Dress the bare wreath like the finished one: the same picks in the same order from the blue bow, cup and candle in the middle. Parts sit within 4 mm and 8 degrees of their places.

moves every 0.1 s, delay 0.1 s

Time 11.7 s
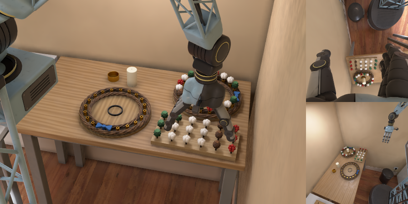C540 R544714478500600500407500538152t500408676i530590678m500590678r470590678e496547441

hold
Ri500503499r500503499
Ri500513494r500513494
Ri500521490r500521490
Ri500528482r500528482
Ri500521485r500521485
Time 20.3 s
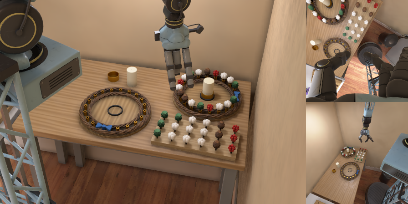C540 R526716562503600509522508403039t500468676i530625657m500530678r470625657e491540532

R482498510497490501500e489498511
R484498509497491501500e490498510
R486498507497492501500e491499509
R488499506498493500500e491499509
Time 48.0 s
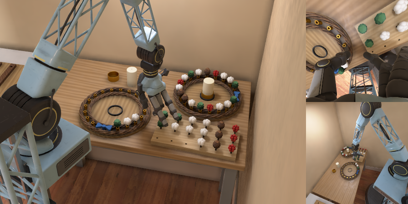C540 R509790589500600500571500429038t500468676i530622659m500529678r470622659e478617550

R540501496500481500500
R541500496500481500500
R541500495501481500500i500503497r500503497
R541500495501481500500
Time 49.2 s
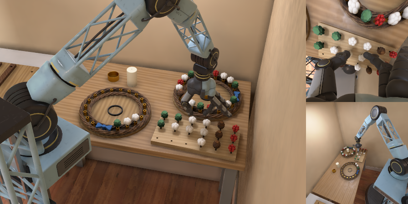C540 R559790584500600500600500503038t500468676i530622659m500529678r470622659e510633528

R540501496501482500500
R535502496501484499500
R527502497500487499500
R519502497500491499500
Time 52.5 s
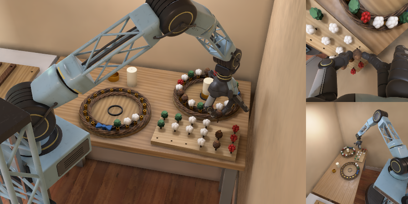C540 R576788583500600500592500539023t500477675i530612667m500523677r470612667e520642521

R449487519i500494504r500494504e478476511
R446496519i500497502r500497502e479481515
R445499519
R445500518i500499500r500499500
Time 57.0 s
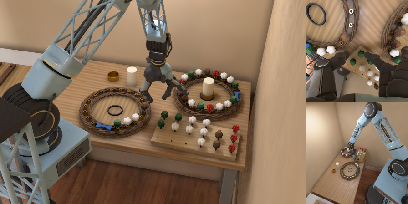C540 R517788604500600500593500537043t500466676i530623658m500532678r470623658e492623544

R551500481500502500500
R551500482500502500500
R550501482500502500500
R550501482500502500500e523513480
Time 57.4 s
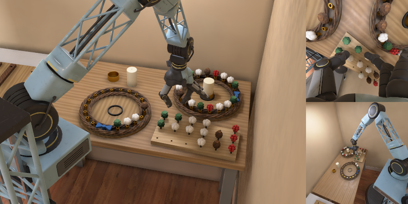C540 R537787596500600500594500535043t500466676i530625657m500532678r470625657e501627535

R550501482500502500500e523514480
R549502482500502499500e521515482
R543504485500502499500e518514487
R534506488
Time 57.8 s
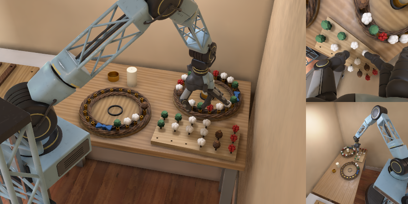C540 R557788589500600500595500532043t500466676i530625657m500532678r470625657e511632527

R524506492
R515507494
R508505497
R503504499
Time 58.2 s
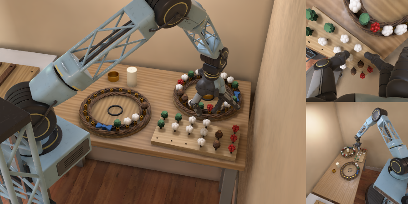C540 R567791586500600500595500531043t500466676i530625657m500532678r470625657e516637524

R501502500500501500500
hold
hold
hold
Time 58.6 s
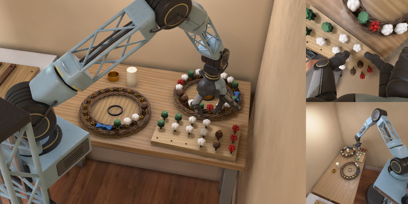C540 R567792586500600500595500531043t500466676i530625657m500532678r470625657e517638525

R499511500
R499522500
R500529500
R501527500
R499520500
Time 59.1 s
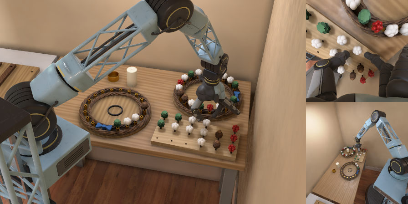C540 R567799586499600500595501531043t500466676i530625657m500532678r470625657e519643527

R499512500
hold
R500501500
R500500500
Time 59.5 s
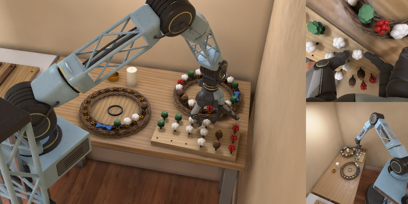C540 R567805586500600500595500531043t500466676i530625657m500532678r470625657e520647529

hold
Rt500501500m500499500
R500500500t500504500m500495500
R500501500
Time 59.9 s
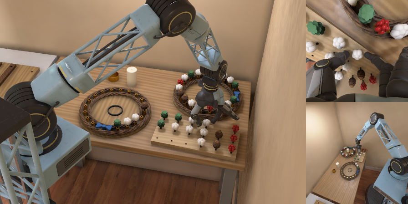C540 R567805586500600500595500531042t500466676i530625657m500532678r470625657e520647529

Rt500504500m500495500
Rt500504500m500495500
Rt500504500m500495500
R500498500t500504500m500495500
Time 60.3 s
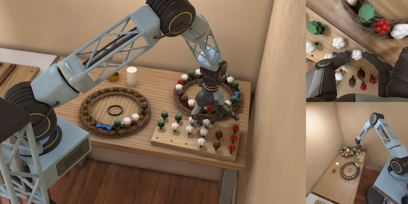C540 R567805586500600500595500531032t500471675i530625657m500526678r470625657e520647529

R500492500t500503499m500493498
R499483500t500512496i500496503m500481492r500496503
R497472500t500520493i500492506m500469486r500492506
R491464501t500522492i500492507m500467485r500492507e488474489
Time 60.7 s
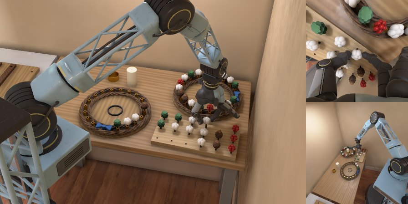C540 R567801586500600500595500531028t500472675i530622659m500524677r470622659e519645528

R479461503t500522492i500492506r500492506
R465465503i500492506m500467486r500492506
R453476504i500491506r500491506
R447487505
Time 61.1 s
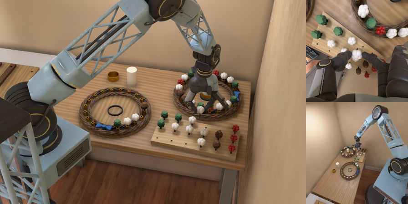C540 R557786587500600500595500531027t500473675i530609669m500524677r470609669e512632525

R445495506
R445498505
R444500505e476484512
R443500505i500505497r500505497e476486513
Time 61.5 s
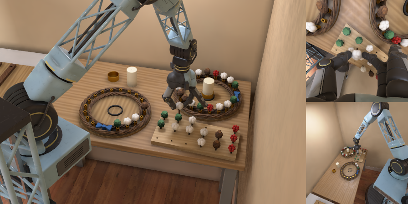C540 R534784589500600500595500530027t500473675i530603673m500523677r470603673e501622529

R444500505e475486514
R444500506e474487516
R444500506e473488516
R444500505e472489517
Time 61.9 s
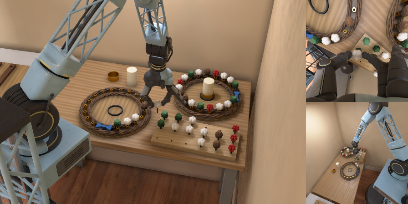C540 R511784591500600500595500531027t500473675i530607671m500523677r470607671e490616535

R444499505e470489517
R444500505e470490517
R444500505e469492517
R445500505e468493517
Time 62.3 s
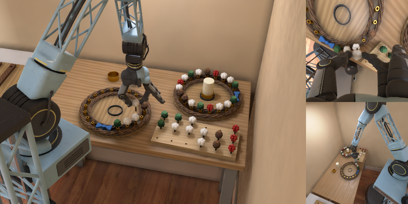C540 R489784593500600500595500531027t500473675i530608671m500523677r470608671e477612543

R444500505e467493517
R444499505e466494516
R444500505e465495515
R445501506e464497515
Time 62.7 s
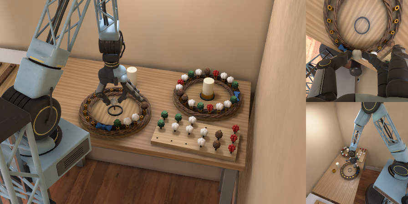C540 R466784595500600500595500530027t500473675i530608671m500523677r470608671e463608549

R445504505e464500518
R448508505e465503520
R457514504e471508523
R469519503e478512523
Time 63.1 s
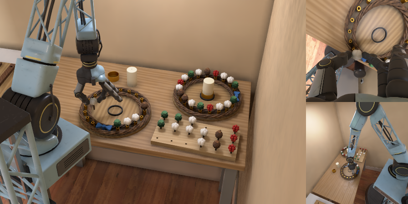C540 R444786597500600500595500531027t500473675i530608671m500523677r470608671e448608557

R484519501500500500500e487513520
R493516500e493512515
R499510500e498508509
R500506500e500505505
